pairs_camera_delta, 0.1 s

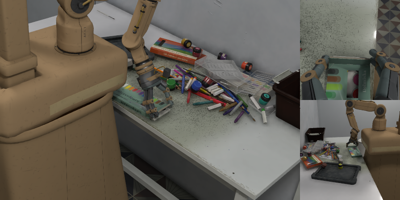R 38 24 1493, 40 91 14, -57 36 -74, 81, tips 0 -49 122, 10 44 123, -10 47 123. Camera 876, 8 -83 -55

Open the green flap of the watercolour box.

position x=-3 y=-4 z=+0 rotation rx=-3.0 ry=+2.1 rz=-2.7 grip=-2 thumb thumb_x=+0 thumb_y=+1 thumb_z=+0 index index_x=+0 index_y=+0 index_z=+0 middle middle_x=+0 middle_y=-2 middle_z=+0
